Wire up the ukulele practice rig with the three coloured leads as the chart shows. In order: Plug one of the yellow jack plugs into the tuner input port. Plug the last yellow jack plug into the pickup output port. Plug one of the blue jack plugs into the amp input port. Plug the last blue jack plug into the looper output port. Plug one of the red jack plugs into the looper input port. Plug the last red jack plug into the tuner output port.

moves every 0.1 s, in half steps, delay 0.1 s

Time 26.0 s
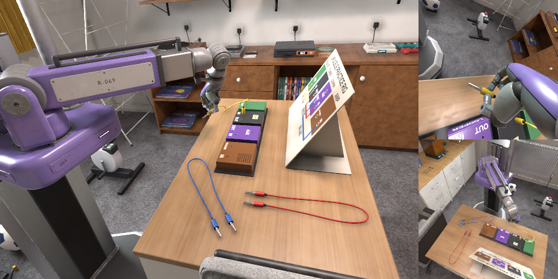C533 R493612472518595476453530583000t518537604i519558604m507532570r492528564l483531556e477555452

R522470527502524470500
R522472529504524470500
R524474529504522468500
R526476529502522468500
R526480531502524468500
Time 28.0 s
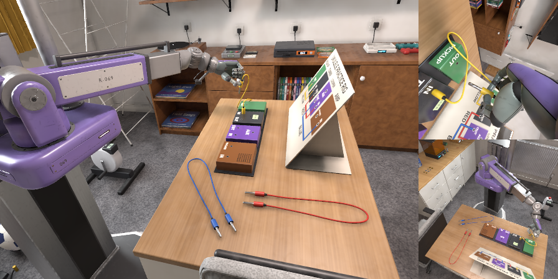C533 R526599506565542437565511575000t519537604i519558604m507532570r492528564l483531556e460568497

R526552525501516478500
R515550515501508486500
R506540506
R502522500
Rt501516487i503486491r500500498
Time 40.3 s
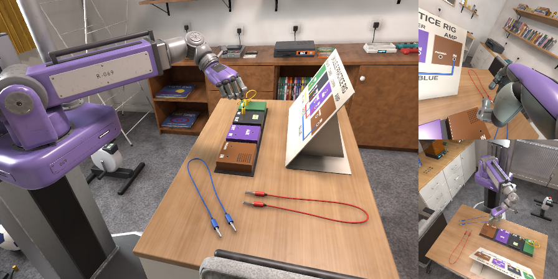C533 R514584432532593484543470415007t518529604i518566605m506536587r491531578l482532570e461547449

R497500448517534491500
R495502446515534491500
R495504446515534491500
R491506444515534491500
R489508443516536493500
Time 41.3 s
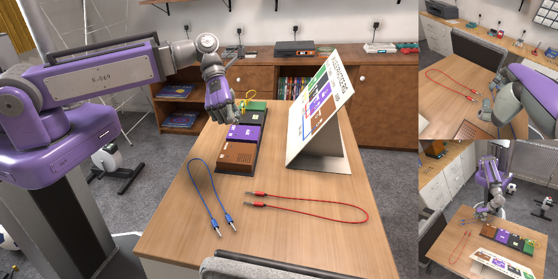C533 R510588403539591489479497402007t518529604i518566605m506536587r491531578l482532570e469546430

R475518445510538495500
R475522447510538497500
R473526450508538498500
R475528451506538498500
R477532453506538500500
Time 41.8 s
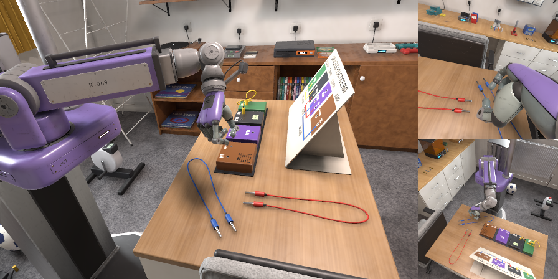C533 R504594389539591484447507415007t518529604i518566605m506536587r491531578l482532570e471549418

R484526463506530500500
R491512483
hold
hold
hold
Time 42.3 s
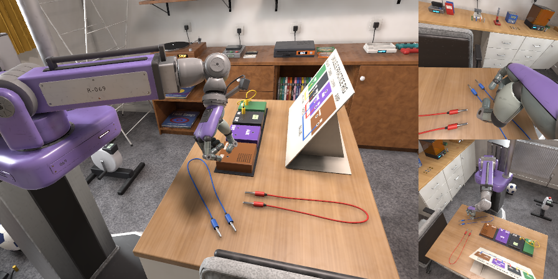C533 R501599382536591479431511428007t518529604i518566605m506536587r491531578l482532570e474552412

R495518482502516502500
R490536469502532502500
R490548465502540504500
R492552468502540504500
R494566470502538508500
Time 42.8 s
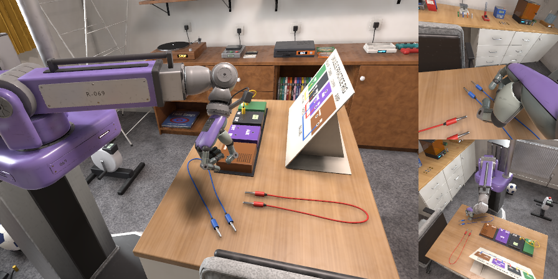C533 R499606377530592474419511442007t518529604i518566605m506536587r491531578l482532570e479557407

R494578472501534512500
R499582480501524514500
R499576488501512516500
R498544494501504510500
R498514498
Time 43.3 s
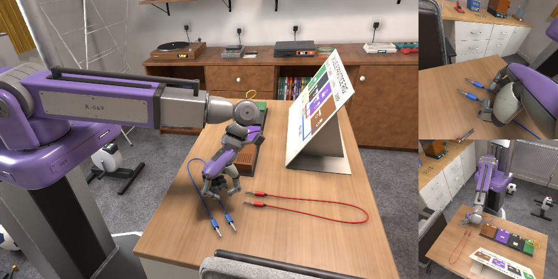C533 R498626371513594469406501465007t518529604i518566605m506536587r491531578l482532570e491575400

hold
hold
R505506482
R512514467
R512524465
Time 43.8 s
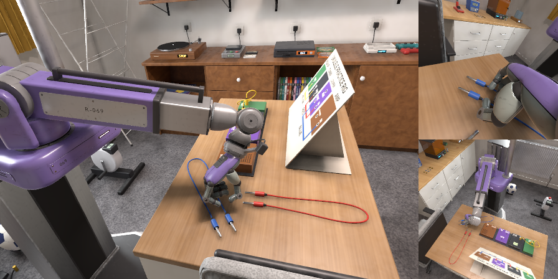C533 R499629368511594469406500466007t518529604i518566605m506536587r491531578l482532570e493577399

R508530473
R505530486
R502526492
R498520496
R498516498
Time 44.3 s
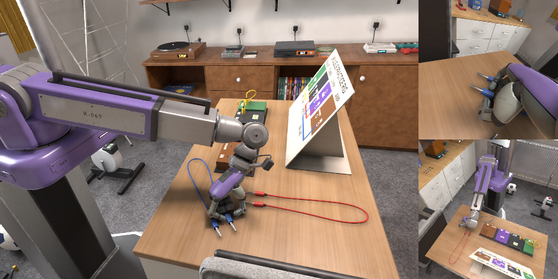C533 R501637364511594469406500466007t518529604i518566605m506536587r491531578l482532570e496584394

hold
R500506500
Rt499503500i500497500
Rt499505500i500496500
hold
Ri500496500
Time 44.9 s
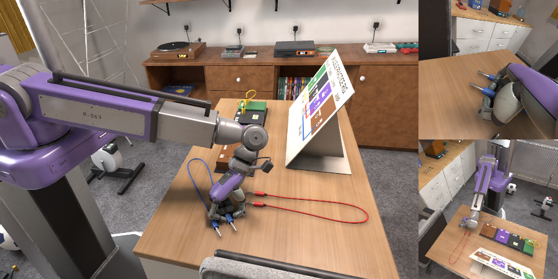C533 R501638364512594469406500466003t518531603i518563604m506536587r491531578l482532570e496585394

Ri500496500
Rt499502501
Rt500500501i500500501
Rt500506498i501493497m500500498r500499497l501500499
Rt501514493i503486491m500498496r500499496l501499497
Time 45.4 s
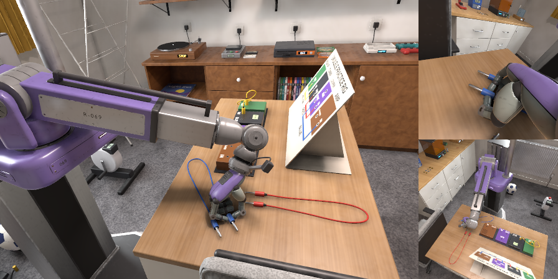C533 R501638364512594469406500466000t518533603i519560604m506536587r491531578l482532570e496585394

Rt502520488i504482486m500498496r500499496l502499496
Rt502519489i504483487m500498496r500499496l502499496
Rt502521488i504482487m500498496r500499496l502500496
R498502496m500499496r500499496l501499496
Rt501521487m500499496r500499496l501499496
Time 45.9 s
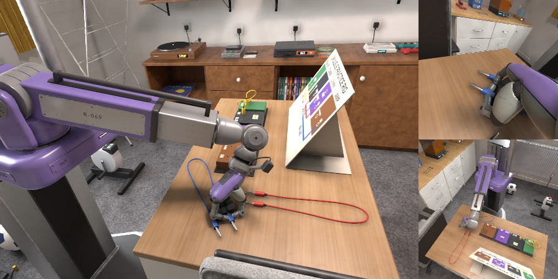C533 R501638364512594469406500465000t519536603i519557602m506533581r492530573l484531564e496585394

Rm500499496r500499496l501499496
R498500498m500499496r500499496
R498478500500500496500t502520486m500499496r500499496
R496454504503502490500m500499496r500499496l500501499
R497438512513506483500t502517488i503485490m500499496r500500496l500501499
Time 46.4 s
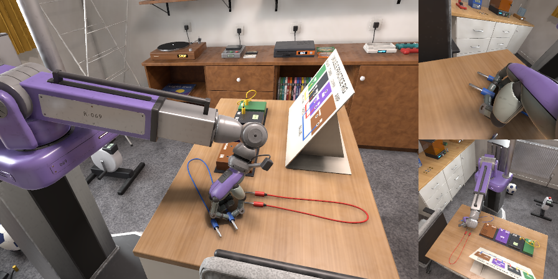C533 R501635364514594469406502466000t518536604i519558603m507532575r492528568l484530559e495584394

R497436516523512481500t501512492i502489494m500500496r500500496l500501498
R497442518527514480500t501510493i502490495r500500496
R497450520531516482500t501512491i502488493m500501498
R497454522533516482500t502515490i501485491r500501497
R499458524533514482500t502517488i502484489
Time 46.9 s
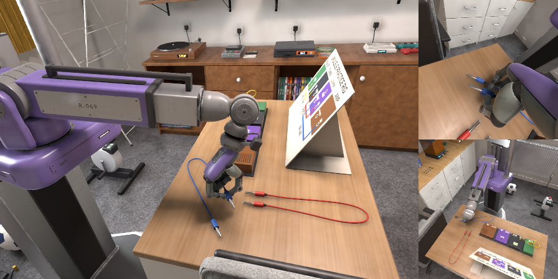C533 R501620370527595488405525480000t518536604i519558604m507532570r492528564l483531556e489565389

R500460526533512484500t502518486i504482487
R500458528535512484500t503520484i505481485
R498460530535510484500
R498462534535510486500i504481486
R498464538537510486500t502520485
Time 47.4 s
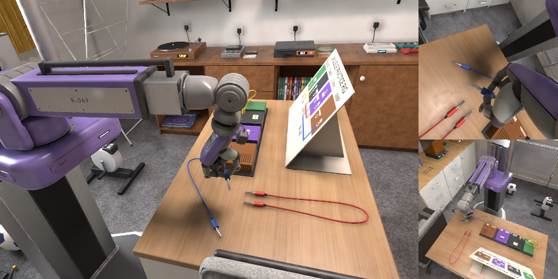C533 R502609379542590513409542501000t519537604i519558603m507532569r492529564l483531556e482553382

R498468538539508488500
R501468542539506490500
R501472542539506490500
R501476546540506492500
R499480546540504494500
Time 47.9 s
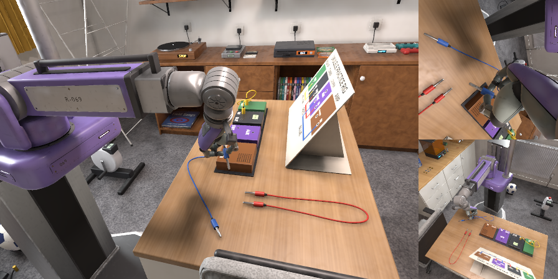C533 R502601391552576538415547523000t519537604i519558603m507532569r492529564l483531556e476548376

R501484548540502496500
R501488550542502497500
R501494550542502499500
R501500550540502502500
R503508548540502504500
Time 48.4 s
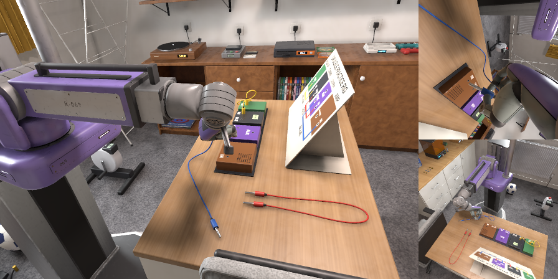C533 R503597405555557560417537541000t519537604i519558603m507532569r492529564l483531556e475553373

R503516546540502506500
R503522542541502508500
R500530538539502512500
R500544534535502514500t502520484i504481487
R500552530529502514500
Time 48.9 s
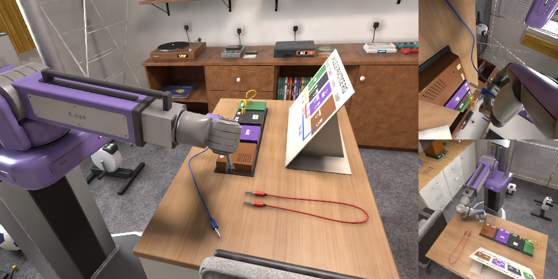C533 R504602418554537576416513553000t519537604i519558603m507532569r492529564l483531556e477569373

R499552520519502513500
R499544510509500510500
R498524502
R498508500500500502500t501519485i504482488
Rt501514489i503486492
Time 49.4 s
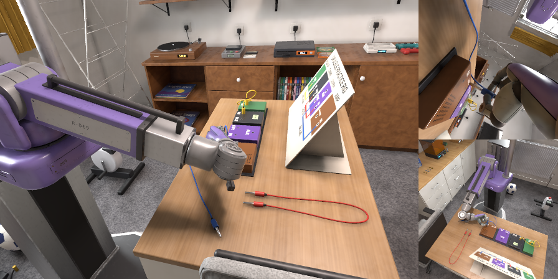C533 R504612422551532580416500554000t519537604i519558604m507532569r492529564l483531556e480585374

Rt500510492i502491495m500500499r500500498l500500499
Rt500509492i502491495l500501500
R498504496500500496500m501500500l500500501
R498510494502500492500t500509493r499500500
R498512494
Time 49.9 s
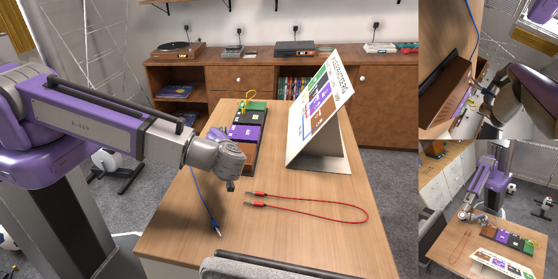C533 R504613422552532579416501554000t519537603i519560605m507532569r492529563l483531555e479585374

R498512498
R498512500
R498514498
R498514498
R498516498t500510493i502488493m499500501l501500501
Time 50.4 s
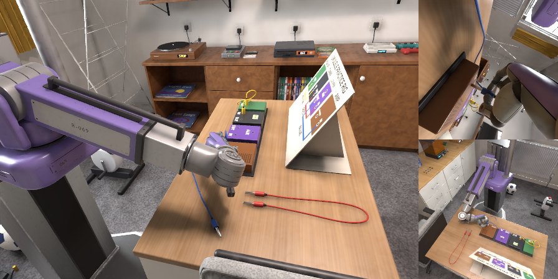C533 R504617421552530580416502554000t519537603i519560605m508532569r492529563l483531556e479589374

R498518500t500512492i502486492
R500522498t501514491i502484490
R500524498t503516489i501483488
R500522500t504518487i503481487
R500524500t505520485i505480486
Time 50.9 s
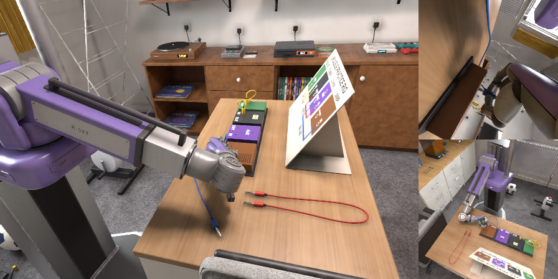C533 R504621421552530580416502554000t516537603i519559604m507532570r492529564l483531556e479593374

R500524500
R500516498t505520483i504482487
Ri504482488
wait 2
R500508498
R500510498
hold
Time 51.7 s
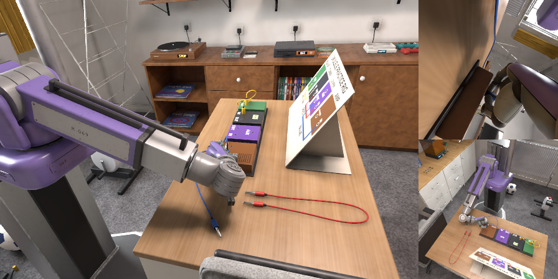C533 R504624421552530580416502554000t516537604i519558604m507532570r492529564l483531556e479596373

Rt505519485i505481485
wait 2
R502504498500500498500t502511493i502489493
R502500498t501500500i500500501r500500499l499500500
Rt500499500i499501500r500500499l501500500
Rr500500501l501500500
R500500500t500499500i499500500r500500501l501500500
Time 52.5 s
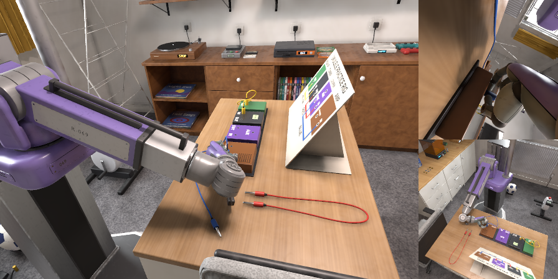C533 R504624421553530579416503554000t516537605i520560605m507532570r492529563l482531556e479595373

Rt500498500i499500500r499500500
Rt500494500i499504500m500500501r500500501l500500501
Rt501492501i498507501m500501508r500500503l500500505
Rt501494501i498508501m500502511r500502509l500501510
Rt501498499i499503500m500502508l500500507
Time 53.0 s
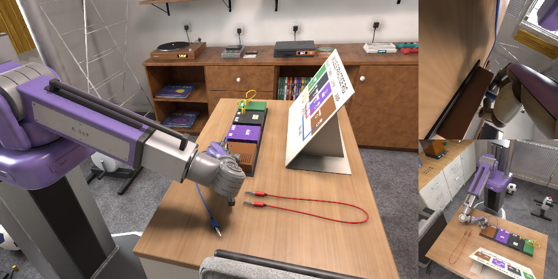C533 R504625421553530579416503554004t516530605i518565605m507533575r492529567l482531559e479596373

R493488490500502498500t501500499r500501504l500501508
R484464471498506494500i500498500m500501503r500501503l500501506
R477448455490506493500r500501503l500501506
R477448451477502491500m500501503r499501503l500501502
R483454457467496490500m500501503r499500502l500501502
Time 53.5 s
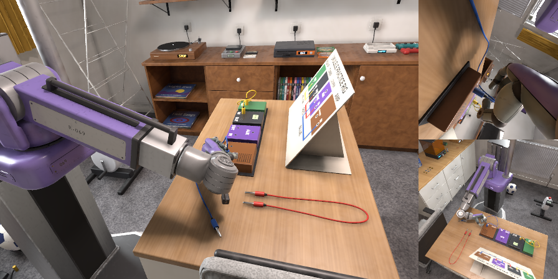C533 R501617414556532576418509557007t517529604i518567605m507535582r492531576l482531569e474589370

R488464463465492492500m499501503
R490470465464492494500m499501503r500500501
R490472467464492496500m500501503
R488472467464492496500m500501502
R488474465464492496500
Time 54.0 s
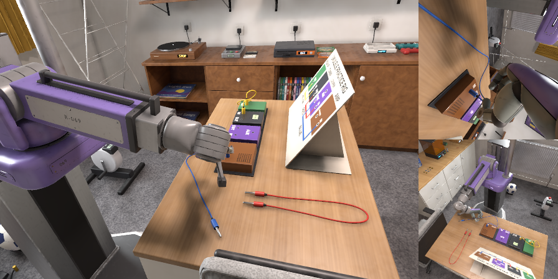C533 R498609404554552566416531544007t517529604i518566605m506536586r491531578l482532570e471569369

R488476465464494496500
R490476465462494498500
R490478463462494500500
R488482461462496500500
R488486459462496500500
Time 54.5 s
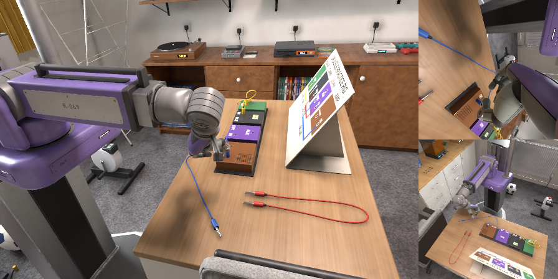C533 R495604394552571548415545526008t517529604i518566605m506536587r491531578l482532570e469554373

R490488459462496502500
R489492457462496504500
R489496457462496506500
R489502457463496510500
R488510461463496512500
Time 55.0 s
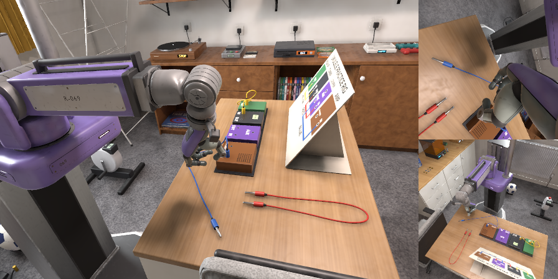C533 R492602381548585524412547507008t517529604i518566605m506536587r491531578l482532570e468547377

R488516463465494514500
R492522466467492516500
R494530470467492516500
R495534478467492518500
R495536484467490520500
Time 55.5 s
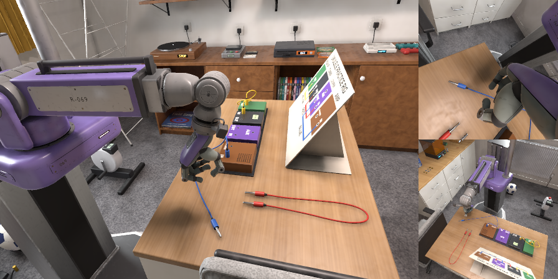C533 R489609372535594499407534488008t517529604i518566605m506536587r491531578l482532570e472551383

R497538488467488520500
R497540490469486520500
R500542492471486520500
R500548496475486520500
R500558496481490519500
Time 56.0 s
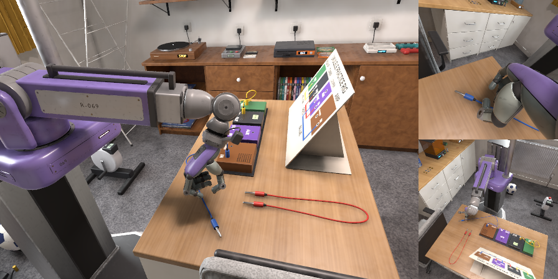C533 R488620368519595475405511470008t517529604i518566605m506536587r491531578l482532570e479565393

R498552496487494515500
R498528498494498508500
hold
hold
hold
R505506482
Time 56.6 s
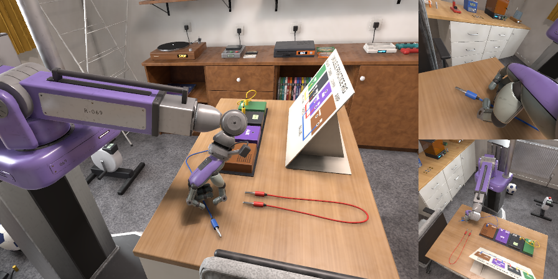C533 R488628368511594469406500466008t517529604i518566605m506536587r491531578l482532570e483576397

R512516465
R512526463500498500500
R508530471
R503530484
R502526492
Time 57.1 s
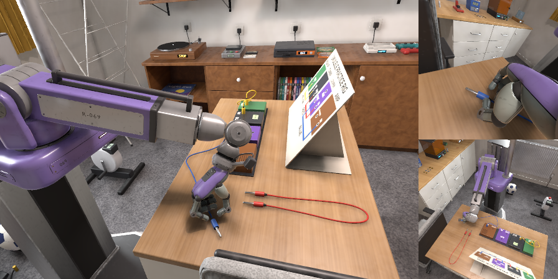C533 R490633361511594469406500465008t517529604i518566605m506536587r491531578l482532570e485581392

R500520496
R498516496
R498510498
Rt500502500i500499500
Rt500505500i501496500
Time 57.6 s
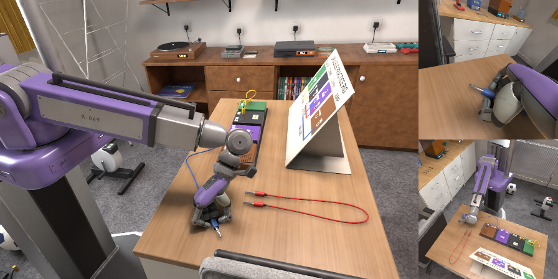C533 R491638360511594469406500465007t518529604i518566604m506536587r491531578l482532570e486585391

hold
hold
Ri500496500
Rt499502501
Rt499502501i500496500
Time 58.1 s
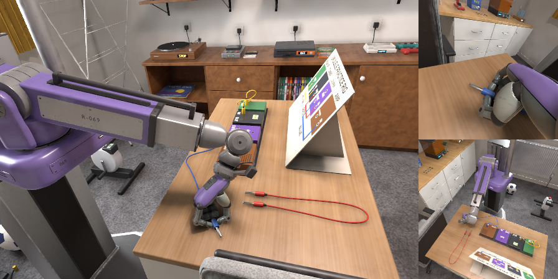C533 R491638360512594469406500465000t518533603i519560603m506536587r491531578l482532570e486585391

Rt499502500i500497499m500500499r500500499
Rt500510495i502490494m500499496r500499496l501500498
Rt502517490i504484488m500498496l502499496
Rt502519489i504482487m500498496r500499496
Rt502520489i505481487m500498496r500499496l502500496
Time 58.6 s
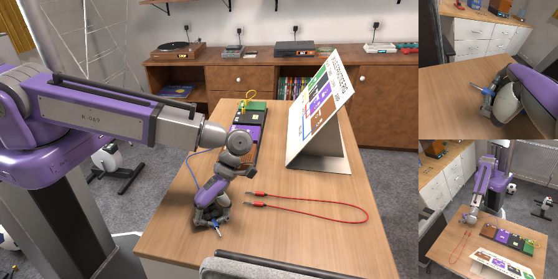C533 R491638360512594469406500465000t519536602i519558602m506535583r491531575l482532567e486585391

Ri504481487m500498496r500499496l501500496
Rt501520488m500499496r500499496l501499496
Rt501520487m500499496r500499496l501499496
R498500498m500499496r500499496l501500496
R498482502500498496500m501499496r500499496l501500497
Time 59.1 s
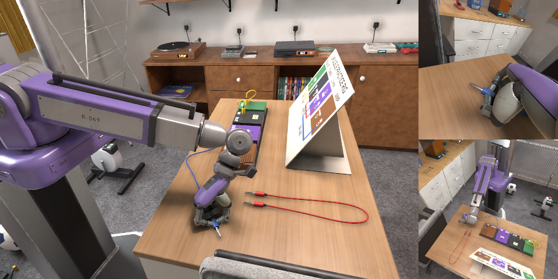C533 R491638360512594469406500465000t519536603i519558603m506533577r492529570l483530561e486585391

R501458510500494492500m501499496r500499496l500500498
R501438524500484494500t501516489i503484489m500499496r500500496l500500498
R504432536500472498500t501512492i502488493m500499496r500500496l500500498
R506442538502466504500t501511493i502489494m500500497r500500496
R508454536502464508500t501513491i502487491
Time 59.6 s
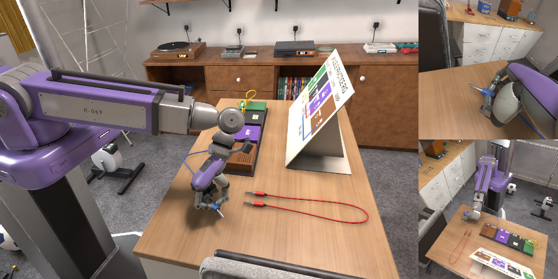C533 R492625366519594471413503452000t518536604i520559604m507531571r492528565l483531556e481575397

R508462534501462510500t501515489i502485489m500501499
R508466536501462512500t502517487i503483487r500501498
R508468536499464512500t501515490i502485490
R508470538499464512500i502486491
R508472540499464512500t501510493i502490494m500500499
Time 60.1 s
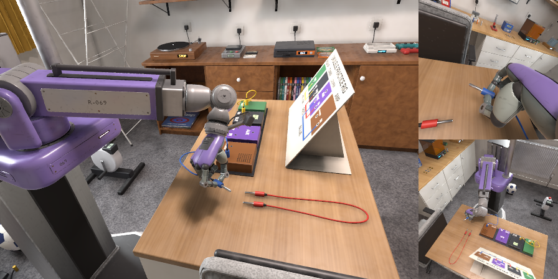C533 R495616376518596478434495425000t518536604i519558604m507532570r492529564l483531556e477567408

R508472538499466514500t501509494i501491495
R508474538497466514500
R510474539497464514500
R510476539497466516500
R510478539495466516500
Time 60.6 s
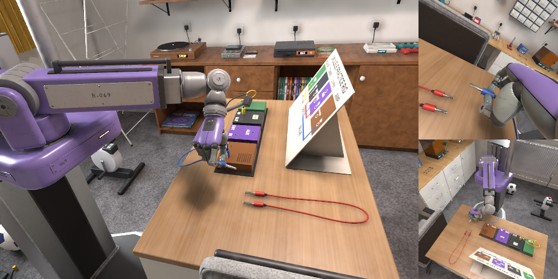C533 R497609387511598481463486408000t518536604i519559604m507532569r492529564l483531556e474562418

R510480541495466516500m500500501
R509480544495468516500
R511480543493468516500
R511482543493466518500
R511484543491468519500
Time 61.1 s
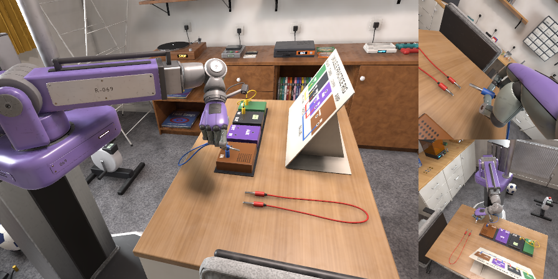C533 R500604399501597477495477403000t518536604i519559604m507532570r492529564l483531556e473560429

R511484545491468519500
R511484545491470519500
R511486545491470519500
R511488545489470521500
R511490545489470521500
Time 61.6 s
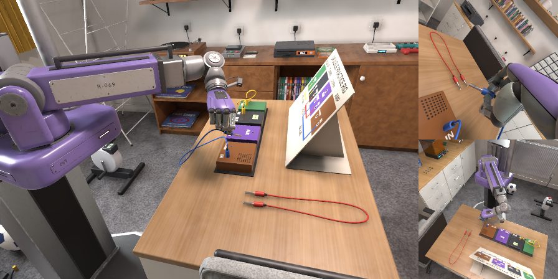C533 R503600411492594467528471408000t518536604i519559604m507532570r492529564l483531556e472558441

R511492547489470521500
R511492547487472521500
R511492547485472521500
R511494547485472521500
R511496547485474523500
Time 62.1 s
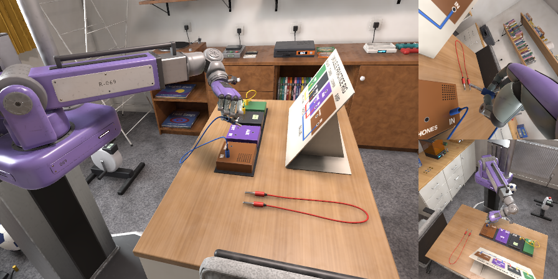C533 R506597423484586452557469424000t518536604i519559604m507532570r492529564l483531556e473559454

R511498547485474523500
R511500547483476523500
R511500547483476521500
R511502547483476521500
R509504548481476523500
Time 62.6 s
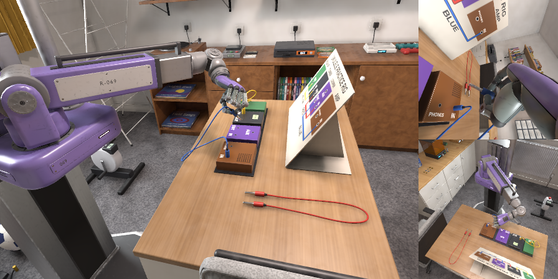C533 R509597436480574436578473444000t518536604i519559604m507532570r492529564l483531556e474562467

R509506546479478525500
R509510546481478523500
R509512546479480523500
R509516546479480523500
R509520544479482523500
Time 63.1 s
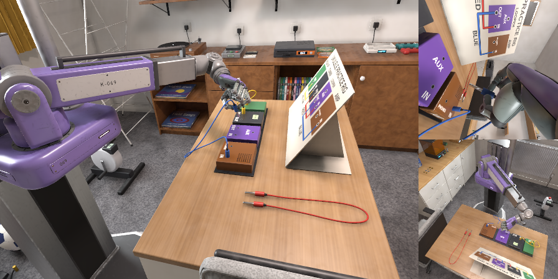C533 R512599448480555419593484466000t518536604i519559604m507532570r492529564l483531556e475568480

R509526546479482523500
R509538546479484521500
R508546542481486519500
R506546528487492515500
R503540514494496508500
